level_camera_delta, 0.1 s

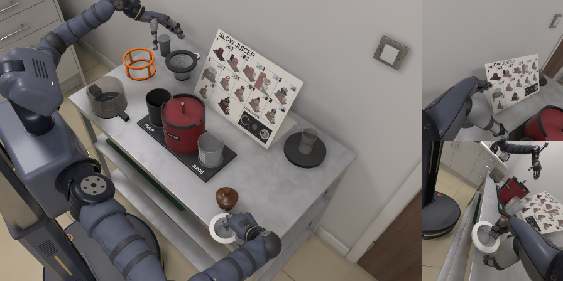R 81 1172 498, -6 99 11, -49 -13 87, 42, tips 15 18 125, 24 76 125, 6 75 125, -9 40 66, -22 39 59. L -153 955 1175, 38 77 -52, -81 0 -59, 96, tips 15 12 123, 21 -106 124, 4 -106 125, -13 -107 122, -28 -104 102. Base. Camera 1245, 1 80 60, 100 -1 0

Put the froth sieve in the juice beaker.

R499511500500500500490t500507500i500496501m500495500r500500499l500499499 L500500500 B500500500
